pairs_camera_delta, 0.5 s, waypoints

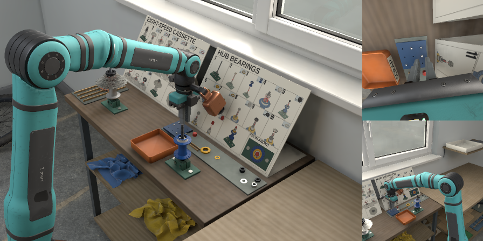R 13 -3 1536, 0 84 54, 71 -38 60, 14. Camera 873, 0 -84 -54

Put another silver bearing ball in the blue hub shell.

position x=+0 y=+17 z=+11 rotation rx=+0.0 ry=+0.0 rz=+0.0
